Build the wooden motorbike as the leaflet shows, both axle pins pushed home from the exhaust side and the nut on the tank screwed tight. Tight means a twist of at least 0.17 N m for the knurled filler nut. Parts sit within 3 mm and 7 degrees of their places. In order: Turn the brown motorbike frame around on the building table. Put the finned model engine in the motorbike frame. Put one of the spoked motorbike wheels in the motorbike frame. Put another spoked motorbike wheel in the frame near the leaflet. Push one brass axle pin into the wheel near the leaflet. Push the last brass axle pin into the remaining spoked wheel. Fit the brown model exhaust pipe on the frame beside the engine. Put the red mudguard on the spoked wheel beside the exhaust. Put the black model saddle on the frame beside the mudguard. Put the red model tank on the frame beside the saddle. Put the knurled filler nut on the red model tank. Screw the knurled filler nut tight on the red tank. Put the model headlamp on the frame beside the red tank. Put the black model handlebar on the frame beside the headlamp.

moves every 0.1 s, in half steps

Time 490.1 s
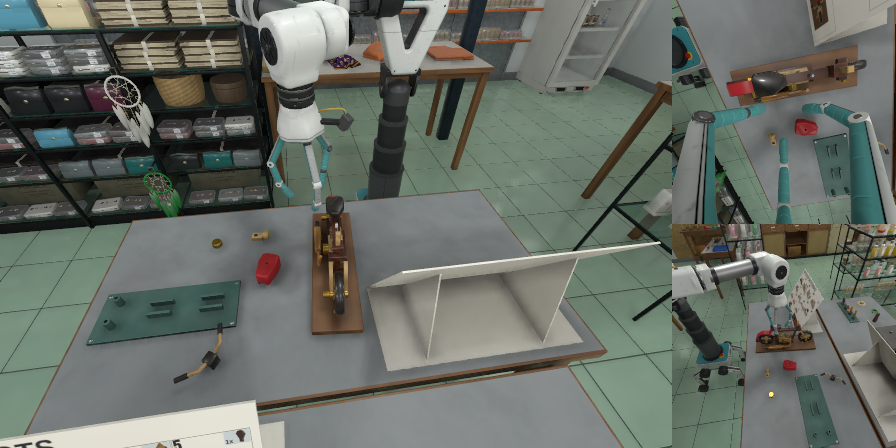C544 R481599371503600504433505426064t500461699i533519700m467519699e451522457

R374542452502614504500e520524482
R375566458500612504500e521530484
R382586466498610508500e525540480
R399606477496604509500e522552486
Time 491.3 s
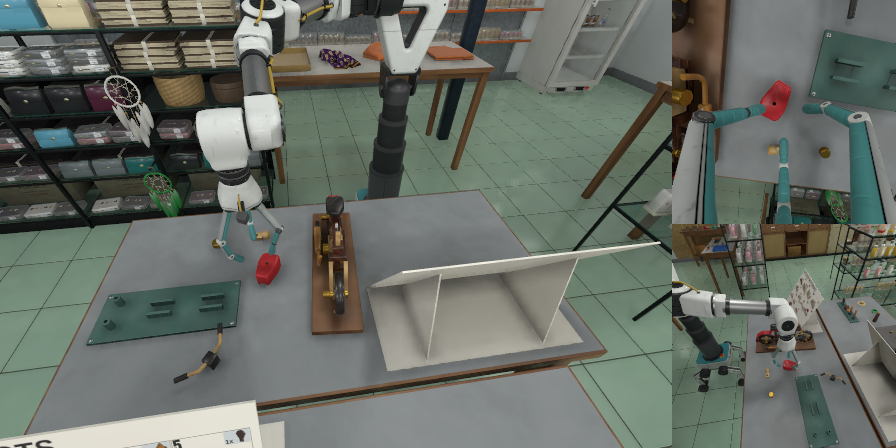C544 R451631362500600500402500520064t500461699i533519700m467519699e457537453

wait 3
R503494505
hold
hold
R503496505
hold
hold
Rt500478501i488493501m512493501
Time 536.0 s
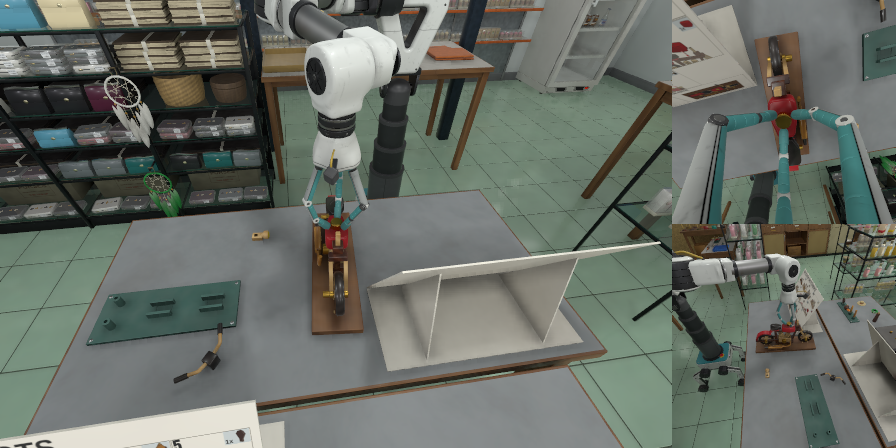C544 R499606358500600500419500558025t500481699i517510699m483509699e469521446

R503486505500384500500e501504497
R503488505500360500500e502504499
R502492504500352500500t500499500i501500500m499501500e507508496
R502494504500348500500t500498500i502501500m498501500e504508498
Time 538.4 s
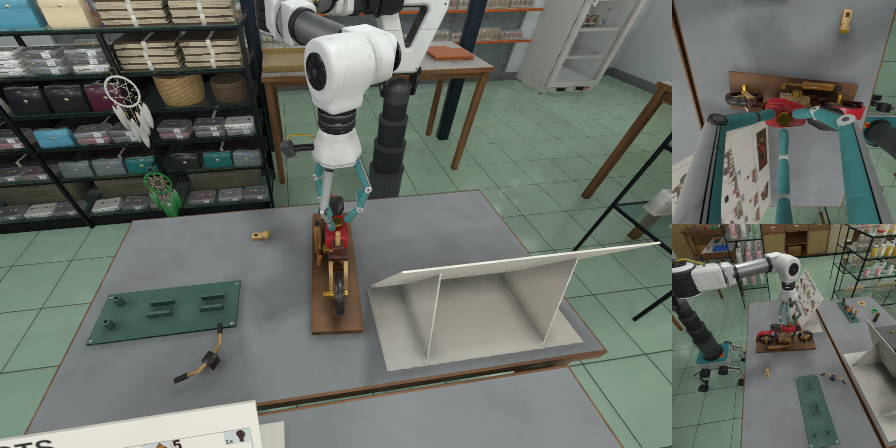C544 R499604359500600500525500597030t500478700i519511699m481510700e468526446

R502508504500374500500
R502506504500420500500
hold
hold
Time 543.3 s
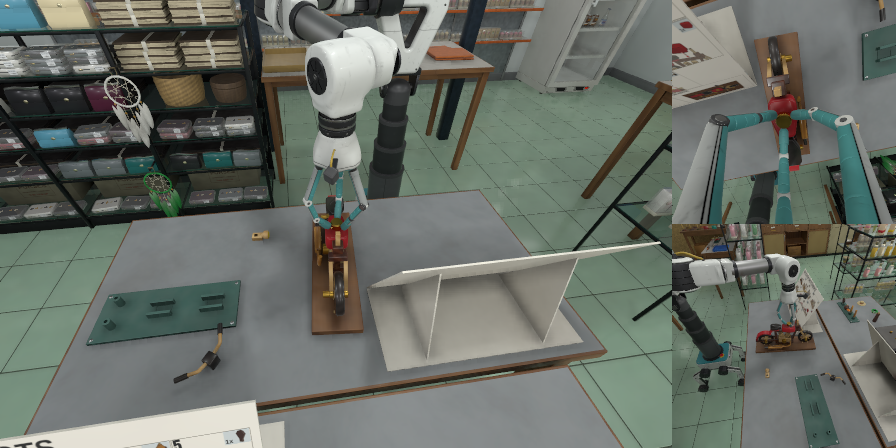C544 R499606358500600500419500559026t500481699i516509699m483509700e469522446

hold
R503494505500474500500m499501500
R503488505500428500500t500499500i501501500e503498496
R500486504500384500500t500498500i502501500e503502501
R502488504500360500500e505504497
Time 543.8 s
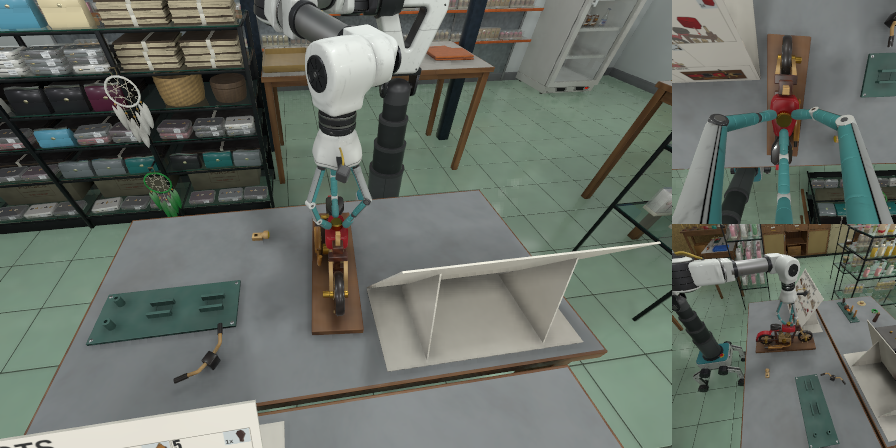C544 R499605359500600500405500531028t500480699i518510699m482510700e468521446

R502494504500352500500e504508498
R502496504500350500500
R502496504500350500500
R502496504500350500500
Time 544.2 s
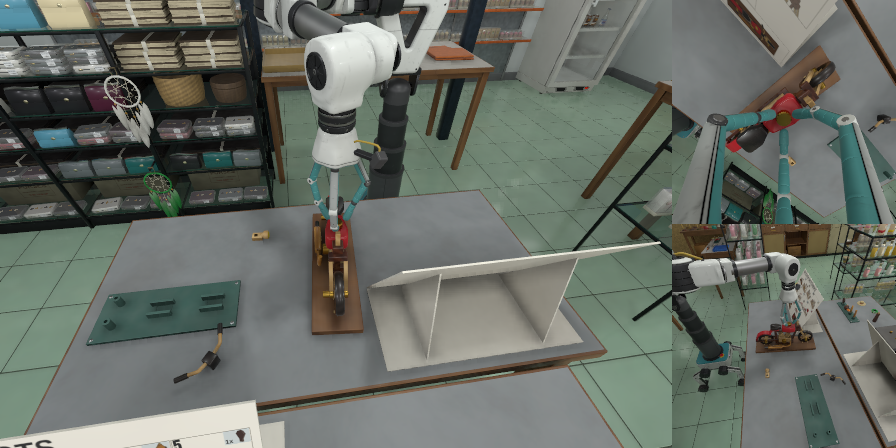C544 R499604359500600500414500449029t500479699i518511699m482510700e468522446

R502498504500348500500e504512498
R501498502500348500500
R502496504500348500500e507502496
R502496504500350500500
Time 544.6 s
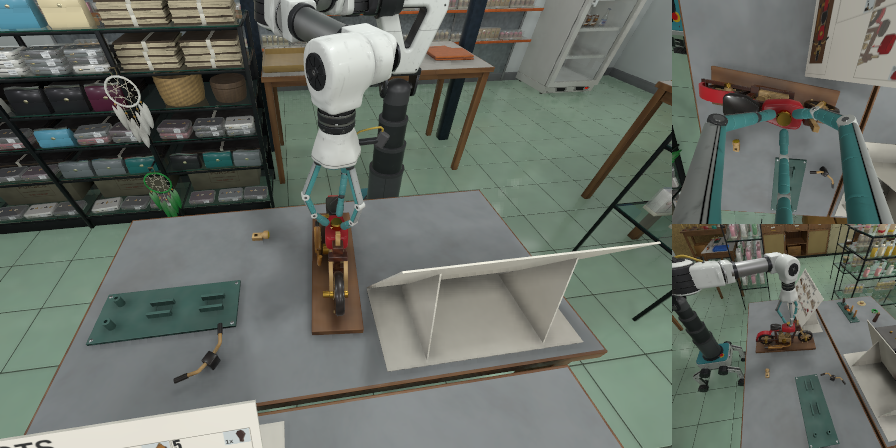C544 R499604359500600500473500404029t500479699i518511699m482510700e468524446

R504496503500350500500
R502498504498348501500
R502498504498348501500e504506495
R502498504500348500500
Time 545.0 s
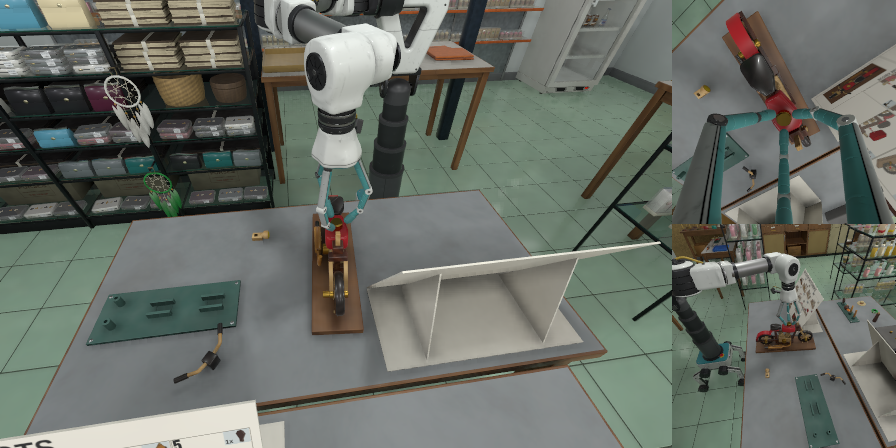C544 R499605359500600500564500423029t500479699i518511699m482510700e468525446

R502496504500350500500
R504496503500350500500
R502498504498350501500e503508496
R502496504498348501500
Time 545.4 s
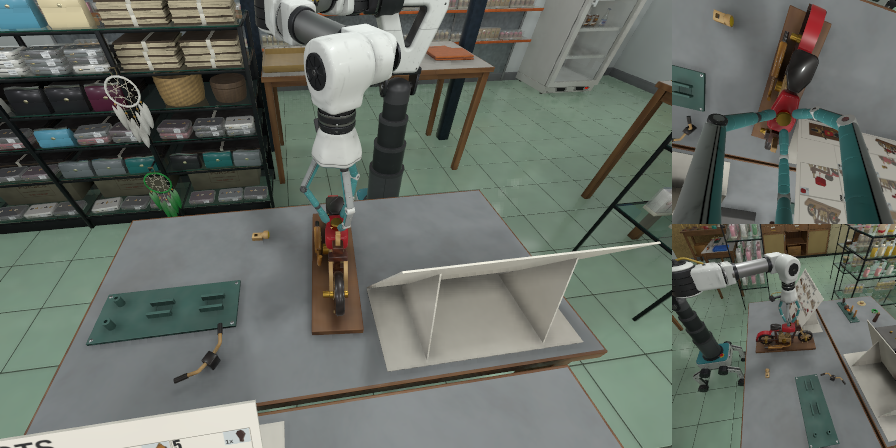C544 R499604359500600500600500499029t500479699i518511699m482510700e468526446

R502496504498348501500
R502496504501348502500e508502498
R502498504501350502500
R502498504500350500500
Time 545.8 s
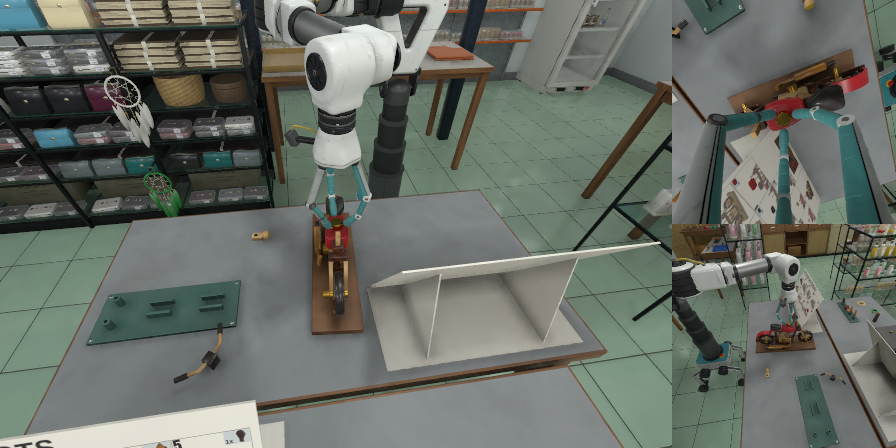C544 R499604359500600500566500575029t500479699i518511699m482510700e468526446

R502502504500348500500
R502508504500348500500e505508497
R502512504500374500500
R501506502498420501500
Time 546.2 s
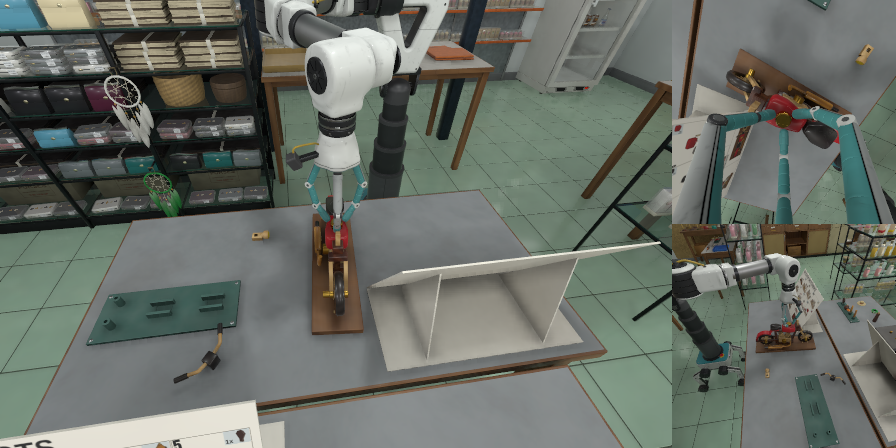C544 R499606359500600500487500599029t500479699i518511699m482510700e468527446

R502502504
hold
hold
hold
R501496502t500502500i498499500m503499500
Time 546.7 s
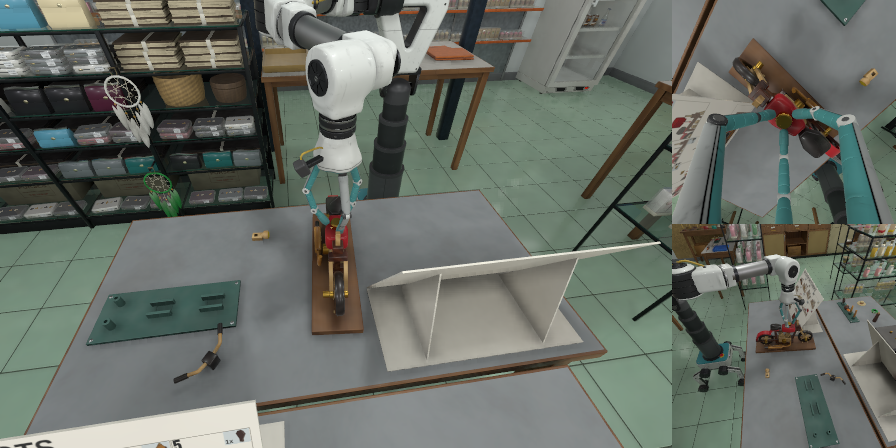C544 R499606359500600500472500596029t500479699i518511699m482510700e468527446

Rt500504500i496498500m505497500
Rt500504500
R504496503500508500500t500499500i500500501m501499499
R502496504500544500500t500503499i496498499m506496498
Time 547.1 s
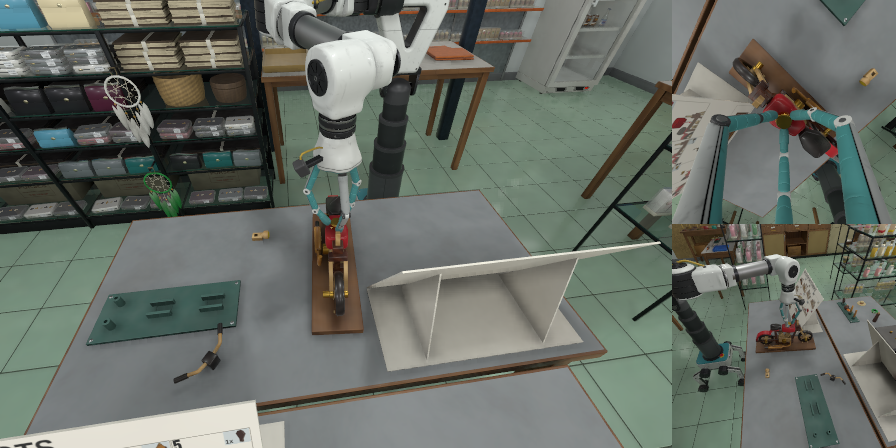C544 R499606359500600500472500596023t500482699i515509699m485509700e468527446

R502498504500584500500t500507498i492495497m510494496
R502498504500616500500t500508498i490494496m512493496e507498496
R501498502500630500500t500508497i490495496m511492495
R501496502500634500500
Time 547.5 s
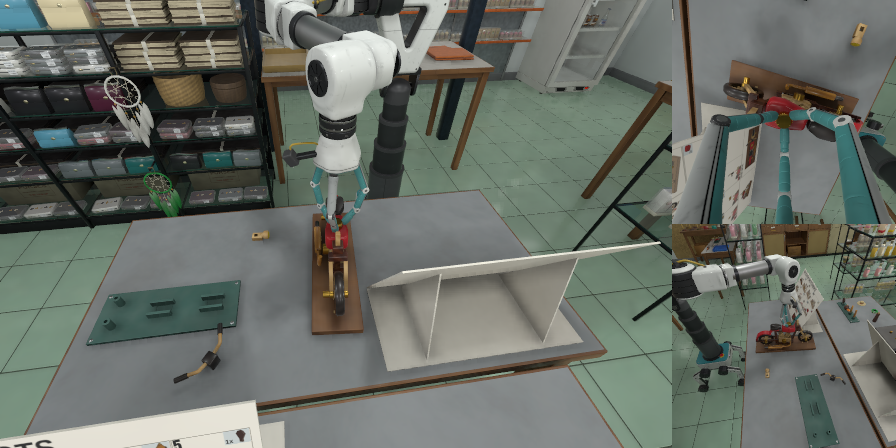C544 R499606359500600500527500596020t500484699i514507699m487509699e468527446

R502496504500636500500t500507498m510492496
R502496504500636500500t500507498i488495496m511492496e507498496
R502496504500636500500t500508497i486494495m513491495
R502496504500636500500t500510496i485493494m514490494
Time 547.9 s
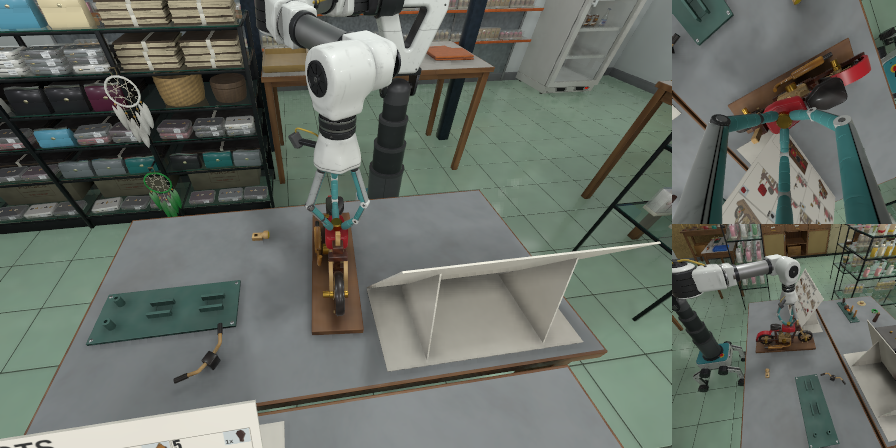C544 R499607359500600500587500550019t500484698i514508699m487509699e468526446

R502496504500628500500t500507498i489496496m510492496
R502496504500592500500
R502496504500550500500m510493496
hold
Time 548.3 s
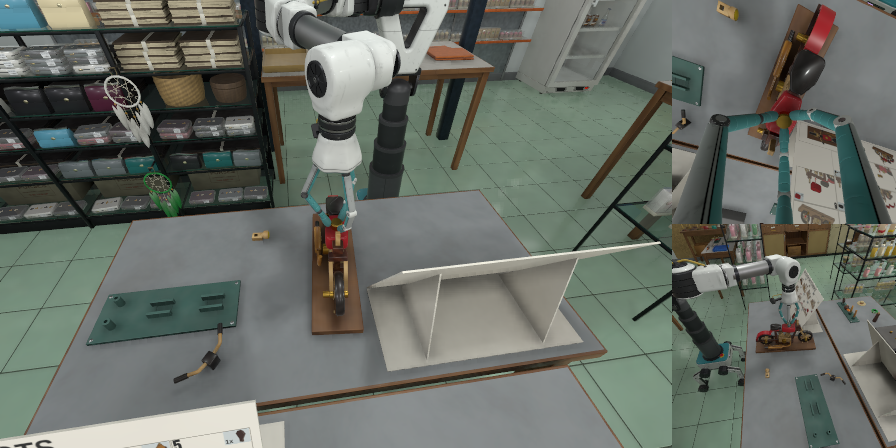C544 R499607358500600500600500494019t500484698i514508699m487508699e468527446

hold
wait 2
R502494504t500504499i495498498m505496498
R502490504500494500500t500501500i500500501m500500501
R502484504500458500500t500499500i501500500m499500500e504494500
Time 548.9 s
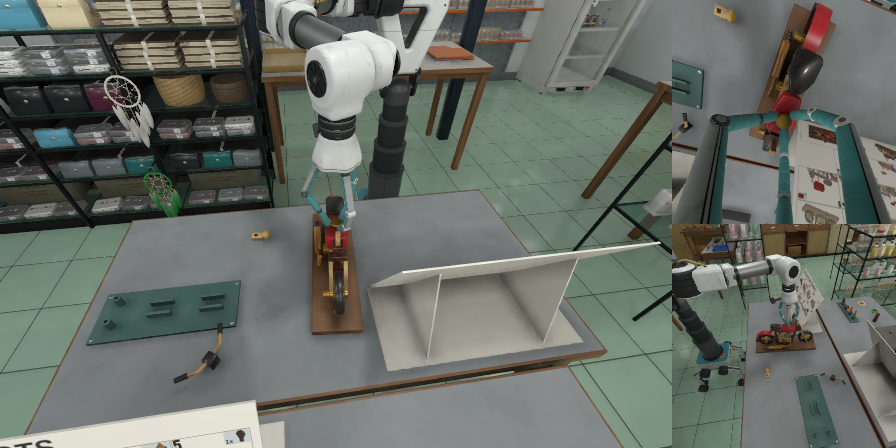C544 R499606358500600500600500492021t500483699i515508699m486509699e468527446

R502480504498416501500t500498500i501501500m499501500e504490498
R502482504498384501500t500498500i501501499m499501499e504494498
R500488504500370500500e505502497
R500494504500366500500t500499500i502501500m497501500e504504498
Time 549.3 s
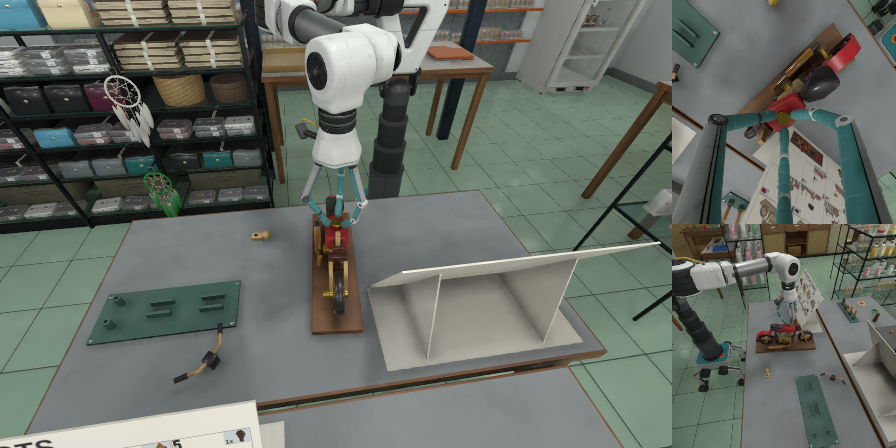C544 R499604359500600500589500545025t500481699i517509699m484510699e468525446

R502496504500364500500t500498501i502501501
R502496504500364500500i502501501
R502498504500366500500m498501500
R502508504500366500500t500499500e505512497
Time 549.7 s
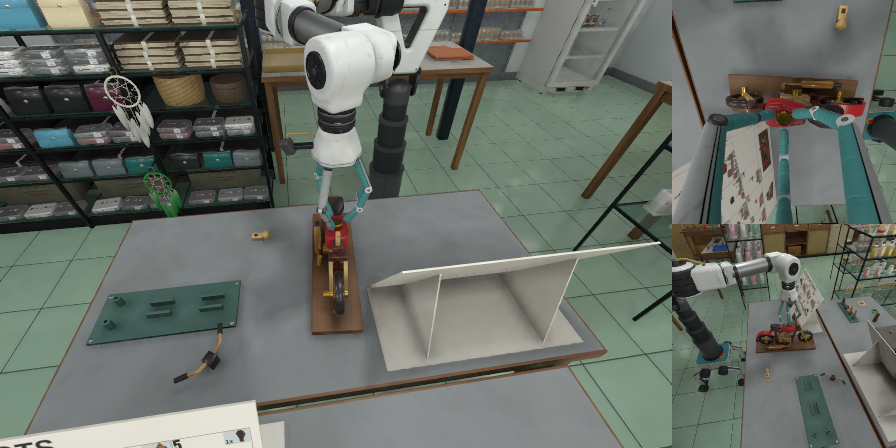C544 R499604359500600500541500591029t500479700i519510699m482510699e468526446

R502514504498372501500i500501500e503512496
R502514504498408501500e502510499
Re504504498
R502500504500482500500
